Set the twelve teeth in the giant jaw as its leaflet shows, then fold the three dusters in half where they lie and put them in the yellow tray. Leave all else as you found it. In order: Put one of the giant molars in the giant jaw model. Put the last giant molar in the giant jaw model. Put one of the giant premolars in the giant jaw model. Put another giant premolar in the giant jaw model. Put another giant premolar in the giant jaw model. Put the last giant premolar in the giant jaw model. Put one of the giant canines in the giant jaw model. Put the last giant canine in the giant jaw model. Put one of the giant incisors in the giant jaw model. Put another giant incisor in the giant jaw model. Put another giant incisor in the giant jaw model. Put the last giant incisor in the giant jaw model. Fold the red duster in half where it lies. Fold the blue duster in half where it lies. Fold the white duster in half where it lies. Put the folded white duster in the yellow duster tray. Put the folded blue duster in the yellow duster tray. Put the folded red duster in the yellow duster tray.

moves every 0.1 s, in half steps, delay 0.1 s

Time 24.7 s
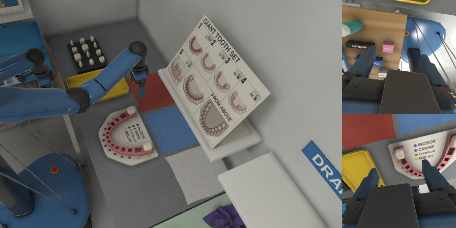C554 R488759468500600500538500407094e436710407 L379784473500600500538500407094e313727430

hold
R495500493
R490504485500498500500
R479510467501496497500
R467514448501494497500
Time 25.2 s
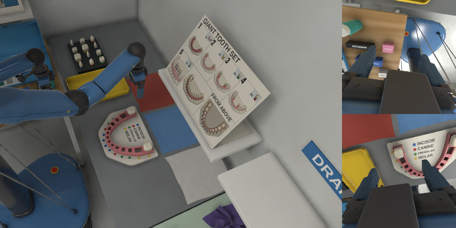C554 R486760466500600500539500408094e435712406 L380784473500600500538500407094e313728430

R458516437501492497500
R455516434501492497500
R455518434501492497500
R455520434501492497500
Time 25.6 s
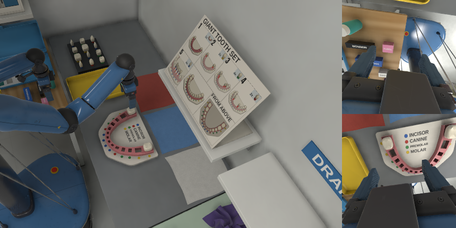C554 R477763452503600502544500410094e426725394 L379784473500600500538500407094e313728430

R455520434501492497500
R455518434501492497500
R455518434499492498500
R455518434499492498500
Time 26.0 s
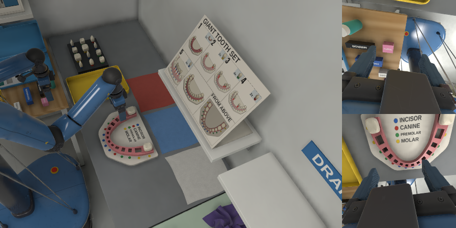C554 R467767437505600504550501413094e415734380 L380784473500600500538500407094e313728430

R458518435501492497500
R458518437501492497500
R465514449499494498500
R477510468499496498500
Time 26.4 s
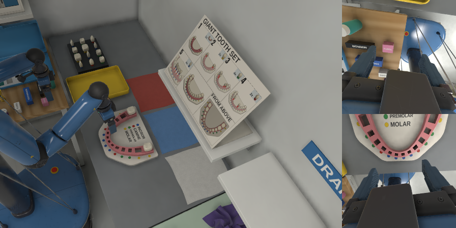C554 R457771423507600505555500416094e403739366 L379784473500600500538500407094e313728430

R489506483500498500500
hold
hold
hold
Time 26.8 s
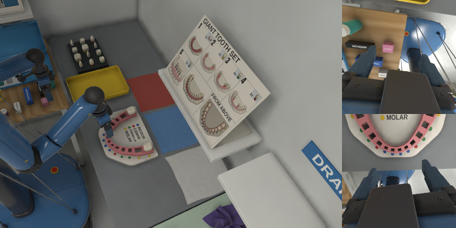C554 R455772419507600505556500417094e399740362 L379784473500600500538500407094e313728430

R499500498
R500500494502496499500
R499502487502490499500
R501504476504480499500
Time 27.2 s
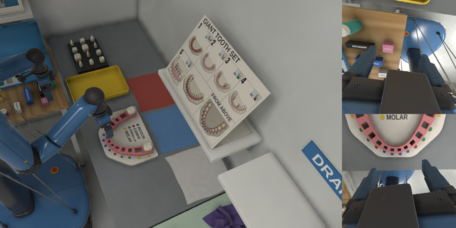C554 R455772418507600506558500419094e398740361 L379784473500600500538500407094e313728430

R502506467506474498500
R502508461507470497500
R501508459507468497500
R501508459506468498500
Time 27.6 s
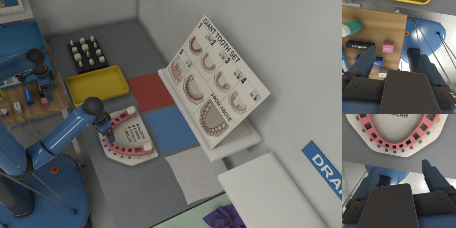C554 R456774411507599512574503433094e394741356 L380784473500600500538500407094e313728430

R503508458506470498500
R504508460507470497500
R502508461507468497500
R501508459506468498500
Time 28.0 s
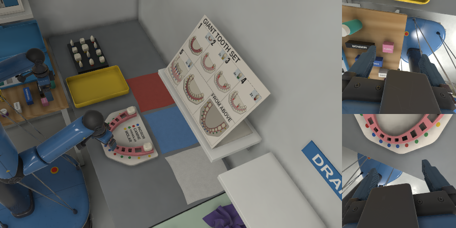C554 R456776402505598519588505453094e387740352 L379784473500600500538500407094e313728430

R501508459506468498500
R501508459506468498500
R501508459507470495500
R501508459507470497500
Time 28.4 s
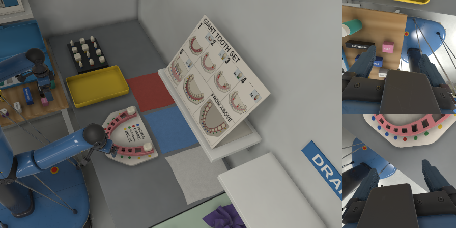C554 R457777392501597525597505476094e383740352 L379784473500600500538500407094e313728430

R500508457506468498500
R500506457506468498500
R501508459506468498500
R501508459506468498500
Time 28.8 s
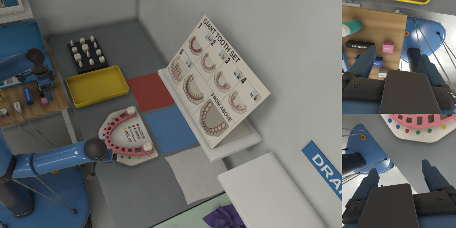C554 R457779383496595530600504501094e381740354 L379784473500600500538500407094e313728430

R500508457506468498500
R501506459506470498500
R501506463506472498500
R500506472503480497500
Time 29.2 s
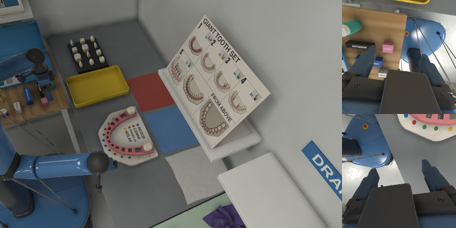C554 R457781373490594533597501525094e384740356 L379784473500600500538500407094e313728430

R500504483502488499500
R499500492500494500500
hold
hold
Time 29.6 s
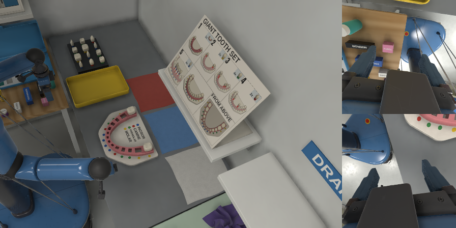C554 R457782370488593534594500533094e385740356 L379784473500600500538500407094e313728430

R500500500500500500500 B500499500
B504491500
B510479500
B514469500
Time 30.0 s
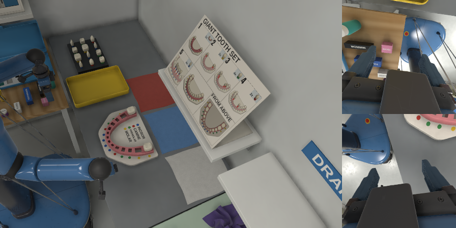C554 R458781369489594534594500533094e386740355 L381785472501600500538499407094e314728428

B514468500
B510477500
B505491500
B507499500
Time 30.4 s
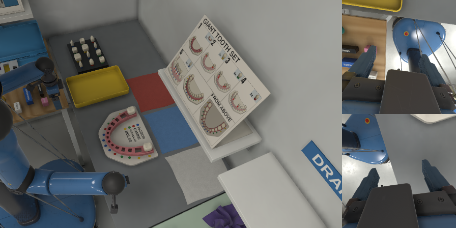C554 R470783358487593535594501533094e396740346 L393784461499600501538501408094e324728419

B514500500
B523497501
B530495501
B535494500
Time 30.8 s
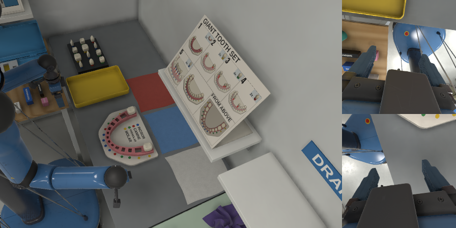C554 R474780363489594533594499533094e402740347 L396785466501600499538499408094e329727421

B538493500
B537493500
B532495500
B526497501
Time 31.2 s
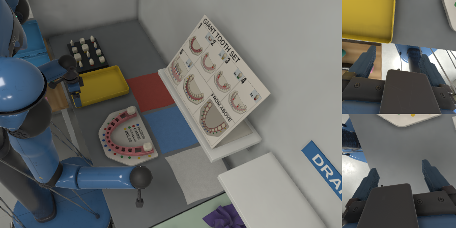C554 R493782365488593534594500533094e419740351 L415784468500600500538500408094e346728424

B519498501
B511498500
hold
hold
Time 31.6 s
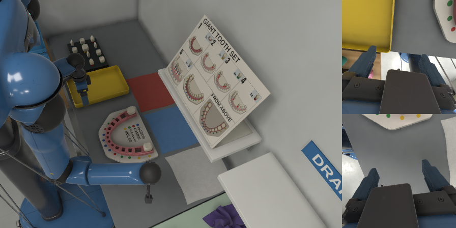C554 R500782367488593534594500533094e427740353 L422785470500600500538500408094e354728426

hold
hold
hold
hold
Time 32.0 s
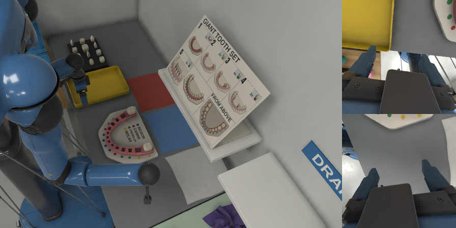C554 R498781367488593534594500533094e427740353 L421784470500600500538500408094e354728426

hold
hold
hold
hold
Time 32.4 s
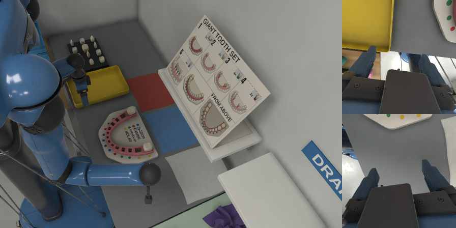C554 R499782367488593534594500533094e427740353 L421784470500600500538500408094e354728426

L507498512500496500500
L517496528500490500500
L531492546500480500500
L542490563500474500500
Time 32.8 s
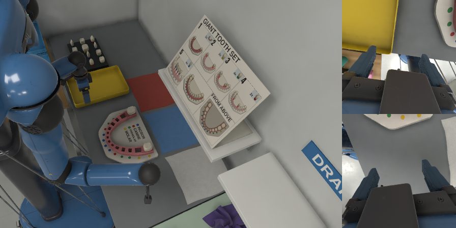C554 R499782367488593534594500533094e427740353 L423784474500600500543500410094e358729426

L547488576500470500500
L546486581500468500500
L536486582500468500500
L524488583500466500500
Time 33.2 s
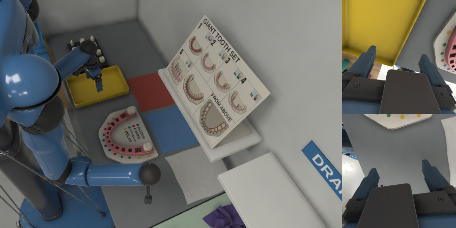C554 R499782367488593534594500533094e427740353 L434781491501600500563499423094e375737435

L506488581501466502500
L491490576501468502500
L477490573502466499500
L466492571502466499500
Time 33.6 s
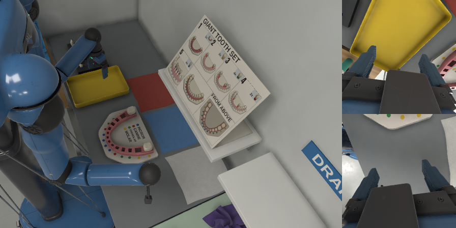C554 R499782367488593534594500533094e427740353 L434779509500600499581499442094e388740445

L453494572501468502500
L444494571501468502500
L439492569500468500500
L436494568500470500500
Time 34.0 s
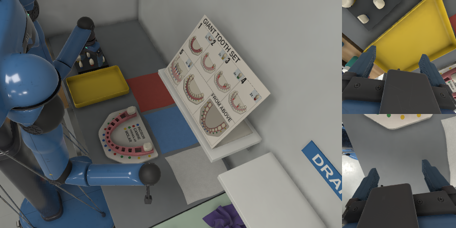C554 R499782367488593534594500533094e427740353 L423777525500600499594499465094e394741453

L437494565503470501500
L441494559503472501500
L457496545501480502500
L474498527501488502500
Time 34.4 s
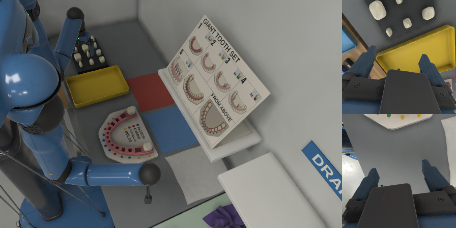C554 R499782367488593534594500533094e427740353 L409776539501600500599499486094e396740462

L488498513501494502500
hold
hold
L499500498
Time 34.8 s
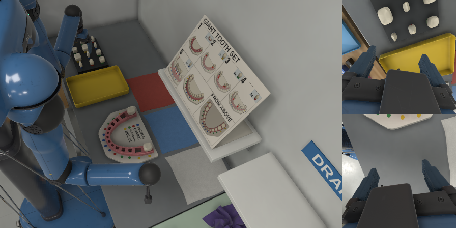C554 R499782367488593534594500533094e427740353 L407776541500600500599500490094e396739466

L498500501500500500462
L495504504500496500500
L493510509500490500500
L487518516500480500500
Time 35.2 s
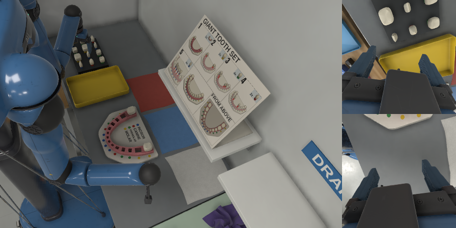C554 R499782367488593534594500533094e427740353 L406777542500600500600500492089e396739466

L481526522500474500500
L479530528500472500500
L477530528502470499500
L475532529502468499500
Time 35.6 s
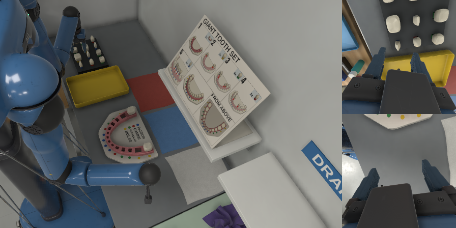C554 R499782367488593534594500533094e427740353 L402783547500600499599500512056e395739469

L476532527500468500500
L479528528500470500500
L478526526501474502500
L484520519501480502500
